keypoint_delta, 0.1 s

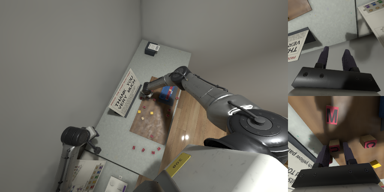R 27 933 363, 0 100 0, 80 0 -60, 40. L -299 667 7, 0 100 0, -77 0 -64, 40. Base. Head -40 69. Camera 965, 0 93 36, 100 0 0

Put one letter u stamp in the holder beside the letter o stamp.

R501499501532501476468501524 L500500500500500501500500501 B500500500
